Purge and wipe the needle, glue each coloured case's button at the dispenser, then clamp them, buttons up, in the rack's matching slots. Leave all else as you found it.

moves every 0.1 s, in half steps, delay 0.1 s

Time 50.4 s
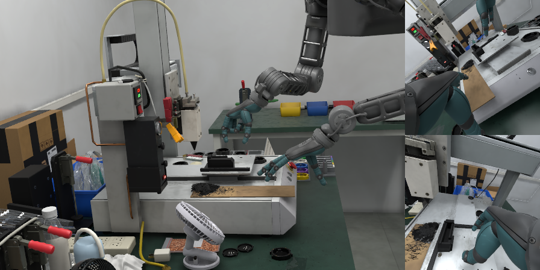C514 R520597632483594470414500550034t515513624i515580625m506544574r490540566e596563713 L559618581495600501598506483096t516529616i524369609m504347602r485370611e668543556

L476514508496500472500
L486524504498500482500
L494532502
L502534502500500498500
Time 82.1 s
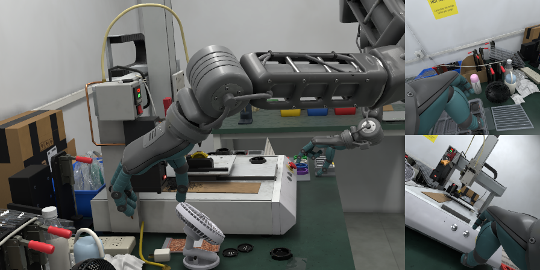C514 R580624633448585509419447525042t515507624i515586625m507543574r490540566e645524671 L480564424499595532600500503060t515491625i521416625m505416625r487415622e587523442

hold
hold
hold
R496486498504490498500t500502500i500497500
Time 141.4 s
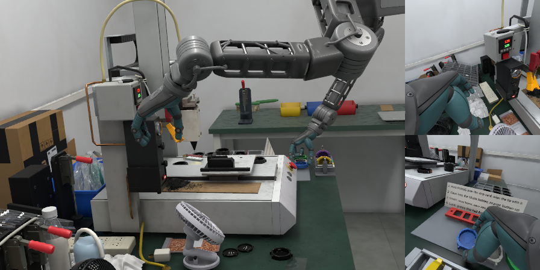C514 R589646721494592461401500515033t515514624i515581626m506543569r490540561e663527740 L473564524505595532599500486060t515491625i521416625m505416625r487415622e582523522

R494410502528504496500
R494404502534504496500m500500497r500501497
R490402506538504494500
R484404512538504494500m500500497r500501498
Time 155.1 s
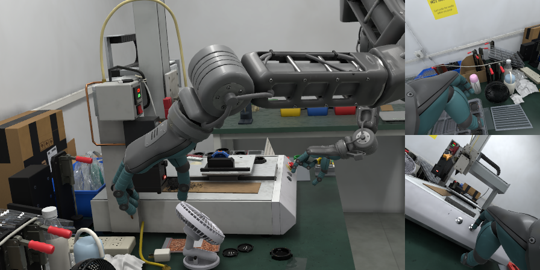C514 R576633634448585509418448524042t515508624i515586625m506543574r490540566e644530667 L481564426499595532600500503060t515491625i521416625m505416625r487415622e588523444

hold
hold
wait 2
R498500498
R498502496
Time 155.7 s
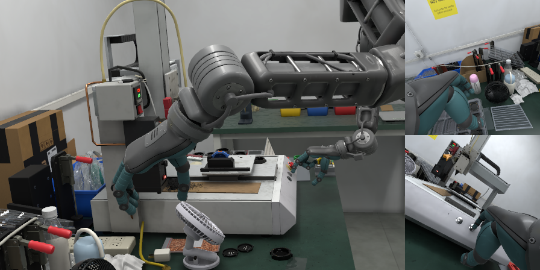C514 R576633634448585509418448524042t515508624i515586625m506543574r490540566e644530667 L481564426499595532600500503060t515491625i521416625m505416625r487415622e588523444

R494504498
R494506500
R492506502
R494508500
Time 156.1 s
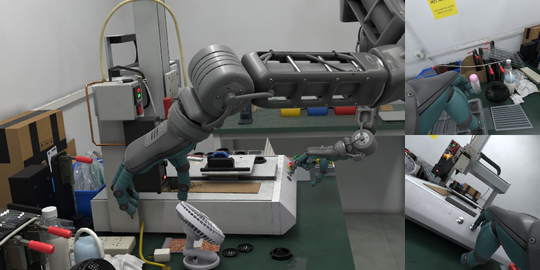C514 R575634634448585509418448524042t515508624i515586625m506543574r490540566e643531666 L481564426499595532600500503060t515491625i521416625m505416625r487415622e588523444

R492508502i500499500
R500500500
hold
hold
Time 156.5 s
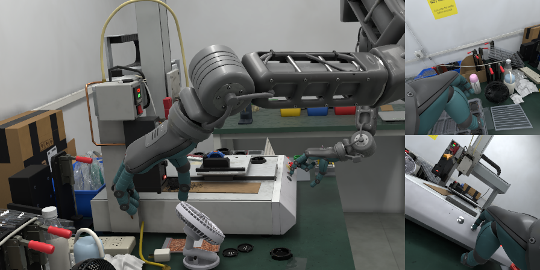C514 R575634634448585510419447524042t515508624i515586625m506543574r490540566e643531666 L481564426499595532600500503060t515491625i521416625m505416625r487415622e588523444

hold
hold
hold
R510492498
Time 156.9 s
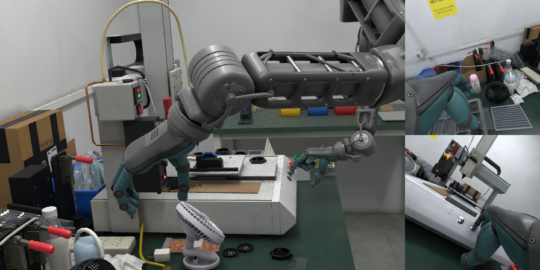C514 R575634634448585510418447524041t515508624i515586625m506543574r490540566e643531666 L481564426499595532600500503060t515491625i521416625m505416625r487415622e588523444

R520478498
R528456496
R526442496
R516458498
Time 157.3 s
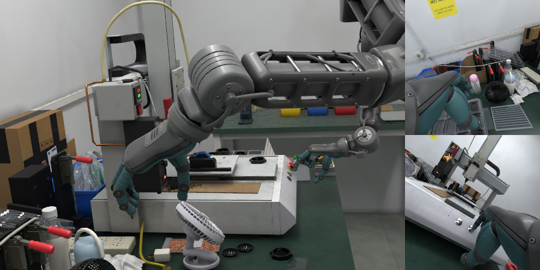C514 R579628633449585510418448524041t515508624i515585625m506543574r490540566e648525670 L481564426499595533600500503060t515491625i521416625m505416625r487415622e587523444

R504484500
R498498498
hold
hold
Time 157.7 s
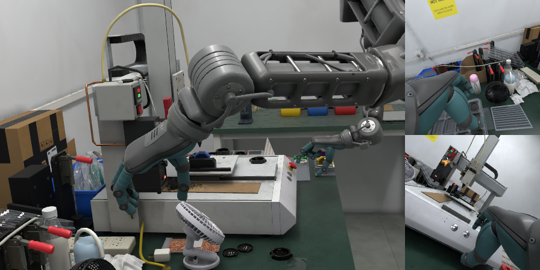C514 R580624633448585509418448524041t515508624i515585625m506543574r490540566e648524671 L481564426499595532600500503060t515491625i521416625m505416625r487415622e588523444

hold
hold
hold
hold
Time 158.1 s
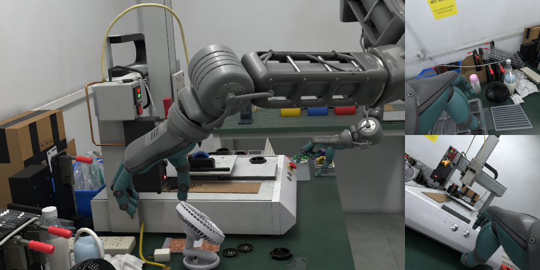C514 R580624633448585509418448524041t515508624i515585625m506543574r490540566e648524671 L481564426499595532600500503060t515491625i521416625m505416625r487415622e588523444

hold
hold
hold
hold
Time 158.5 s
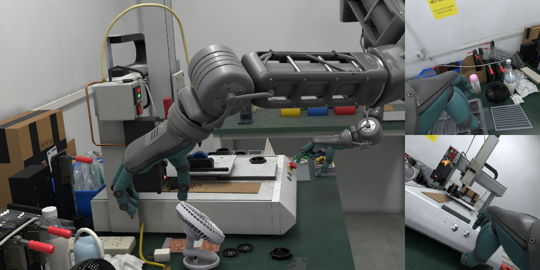C514 R580624633448585509418448524041t515508624i515585625m506543574r490540566e648524671 L481564426499595532600500503060t515491625i521416625m505416625r487415622e588523444

hold
hold
hold
hold
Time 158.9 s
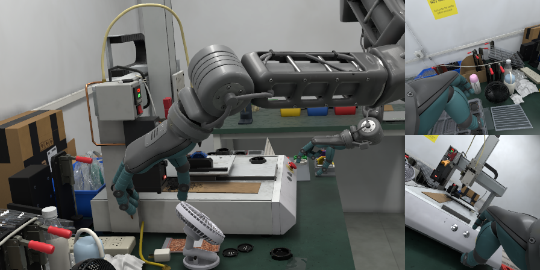C514 R580624633448585509418448524041t515508624i515585625m506543574r490540566e648524671 L481564426499595532600500503060t515491625i521416625m505416625r487415622e588523444

R496486498504492498500t500504500i500495500
R492470494508482496500t500512500i500488500
R488456494512472496500i500488500
R484450492512466496500t500510500i500488500
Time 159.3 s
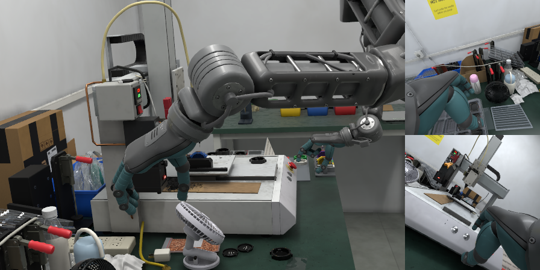C514 R579620632449586508416449516030t515515624i515577625m506543574r490540566e649520675 L481564426499595532600500503060t515491625i521416625m505416625r487415622e588523444

R482448490512464494500t500509500
R478448490512464494500t500508500i500495500
R472452488514462494500t500499500i500498500
R464456486514462496500t500502499i500493499m500500499r500500499
